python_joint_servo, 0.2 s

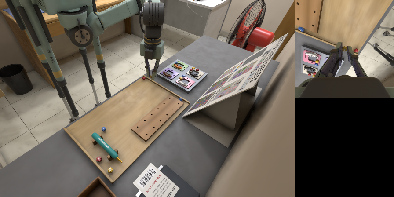R joints -80 104 73 120 -110 -97 19, 606 119 80, 2 2 -100, -89 -46 -2, 14. Torso joints 570. Base. Camera 996 -302 520, -48 50 -72, 69 72 3
arm.servo_j([-1.391, 1.818, 1.270, 2.087, -1.912, -1.699, 0.338])
arm.gripper.move(0.014)
torso.move(0.570)
base.move(0.000, 0.000, 0.000)

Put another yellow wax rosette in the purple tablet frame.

arm.servo_j([-1.509, 1.806, 1.288, 2.068, -1.882, -1.694, 0.333])
arm.gripper.move(0.010)
